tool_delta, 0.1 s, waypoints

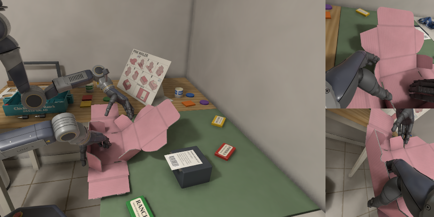R -254 540 637, -1 100 5, 34 -4 94, 96, tips 16 -8 123, 21 106 124, 4 108 125, -13 107 121, -28 103 103. L -184 469 832, 3 68 -73, -95 -21 -23, 96, tips 15 11 123, 21 -103 125, 4 -105 125, -13 -103 122, -28 -102 104. Base. Camera 554, 2 45 89, 100 -4 0

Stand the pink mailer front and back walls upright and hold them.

R502497511507502500499t498500499i500500500m501498501r500499500l500500500 L498522510496500499500t500501500i500498499m500499500r500497500l500498499
